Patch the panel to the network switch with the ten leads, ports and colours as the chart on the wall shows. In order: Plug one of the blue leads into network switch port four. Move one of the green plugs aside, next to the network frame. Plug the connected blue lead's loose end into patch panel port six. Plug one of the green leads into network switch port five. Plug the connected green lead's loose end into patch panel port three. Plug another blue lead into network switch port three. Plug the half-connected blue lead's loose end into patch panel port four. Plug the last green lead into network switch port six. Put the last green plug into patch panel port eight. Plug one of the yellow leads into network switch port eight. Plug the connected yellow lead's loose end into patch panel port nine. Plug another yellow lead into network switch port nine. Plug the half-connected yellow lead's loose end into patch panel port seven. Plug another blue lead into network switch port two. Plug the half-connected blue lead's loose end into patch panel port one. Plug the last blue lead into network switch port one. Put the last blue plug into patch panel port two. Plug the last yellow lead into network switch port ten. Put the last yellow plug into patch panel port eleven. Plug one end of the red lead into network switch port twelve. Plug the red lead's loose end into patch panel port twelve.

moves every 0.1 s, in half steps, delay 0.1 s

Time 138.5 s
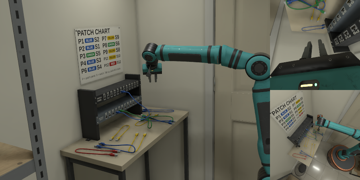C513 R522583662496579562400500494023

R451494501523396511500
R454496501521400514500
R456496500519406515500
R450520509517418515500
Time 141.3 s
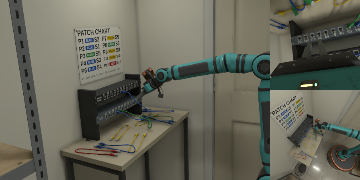C513 R501609667434563540448500415023

hold
hold
hold
hold
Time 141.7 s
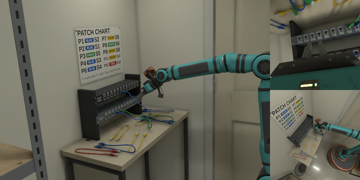C513 R501609667434563540448500415023

hold
hold
R484502484
R468508467
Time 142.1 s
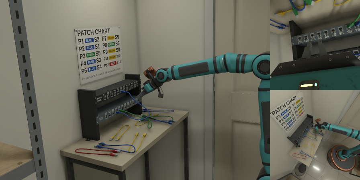C513 R501609667434563540448500415023

R451512453
R444516446
R439516442
R439516440
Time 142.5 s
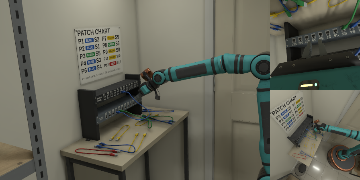C513 R494611660434563540448500415023

R441514440
R445512442
R452510447
R458506450
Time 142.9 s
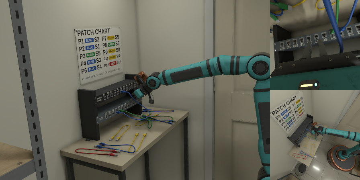C513 R484614651434563540448500415023

R467504453500500500500
R471500455
R473500459
R473500461
